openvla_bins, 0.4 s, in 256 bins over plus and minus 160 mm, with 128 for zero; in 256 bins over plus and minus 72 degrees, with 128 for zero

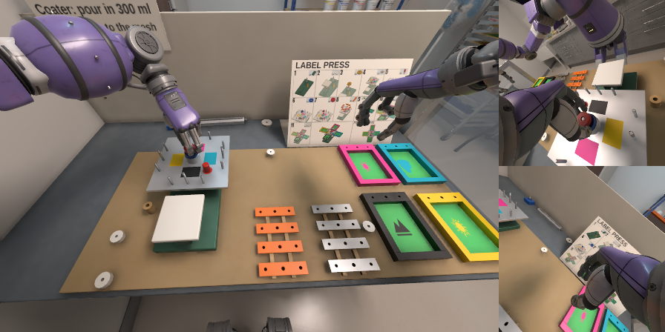R 285 -89 383, 0 65 76, -30 -73 62, 39, tips 15 20 124, 24 74 125, 6 73 125, -10 40 66. L -165 -54 451, -1 64 77, -72 -54 44, 30, tips 15 -25 124, 25 -69 125, 7 -70 125, -10 -43 56. Base. Head -3 50. Camera 462, 0 -65 -76

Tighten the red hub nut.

128 128 128 128 128 128 104 128 128 128 128 128 128 128 128 128 128 128 128 128 128 128 127 74 65 82 128 128 128 127 128 128 128 129 128 128 129 134 128 128 128 128 128
